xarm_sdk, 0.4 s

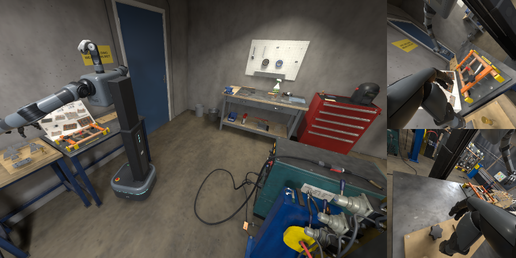R 340 -496 70, 0 -2 -100, -35 94 -1, 63, tips 17 7 124, 27 87 125, 6 87 125, -16 88 121. L 465 383 194, 23 -25 -94, 19 96 -21, 80, tips 17 1 124, 28 -95 125, 6 -95 125, -17 -95 121. Base. Camera -889 1080 822, 12 -84 -53, -99 -16 3
right.set_servo_cartesian([339.7, -496.0, 69.7, -179.2, -0.4, -159.4])
right.set_gripper_position(561)
right.move_thumb(16.8, 6.7, 123.5)
right.move_index(27.2, 86.5, 125.1)
right.move_middle(5.6, 86.6, 124.7)
right.move_ring(-16.3, 87.8, 120.6)
left.set_servo_cartesian([464.6, 382.8, 193.8, -167.3, 15.5, 172.0])
left.set_gripper_position(706)
left.move_thumb(16.8, 1.3, 123.7)
left.move_index(28.0, -95.0, 124.8)
left.move_middle(5.6, -94.9, 124.6)
left.move_ring(-16.9, -95.0, 121.0)
base.move(0.0, 0.0, 0.0)

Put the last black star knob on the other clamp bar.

right.set_servo_cartesian([337.2, -493.6, 50.9, -179.1, -0.4, -159.4])
right.set_gripper_position(562)
right.move_thumb(16.8, 6.2, 123.5)
right.move_index(27.2, 86.2, 125.0)
right.move_middle(5.6, 86.8, 124.8)
right.move_ring(-16.3, 87.6, 120.6)
left.set_servo_cartesian([464.8, 382.5, 193.8, -167.3, 15.5, 172.0])
base.move(0.1, 0.0, 0.0)
